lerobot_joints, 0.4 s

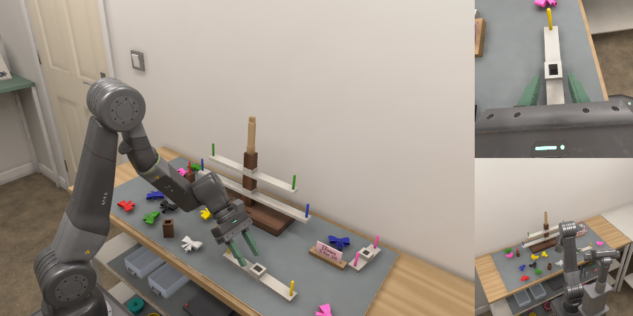R joints 13 32 112 -65 49 130, 438 -276 61, -4 -69 -72, -100 5 0, 46. Torso joints 336. Base. Camera -160 -703 773, 69 55 -48, 63 -78 2
{"j1.pos": 13.5, "j2.pos": 31.8, "j3.pos": 112.3, "j4.pos": -64.8, "j5.pos": 48.9, "j6.pos": 129.9, "grip.pos": 42, "t1.pos": 336.3, "forward.pos": 0.0, "left.pos": 0.0, "turn_left.pos": 0.0}

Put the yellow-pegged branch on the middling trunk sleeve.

{"j1.pos": 14.3, "j2.pos": 32.7, "j3.pos": 112.4, "j4.pos": -66.1, "j5.pos": 48.1, "j6.pos": 130.8, "grip.pos": 42, "t1.pos": 336.2, "forward.pos": 0.1, "left.pos": 0.2, "turn_left.pos": 0.0}
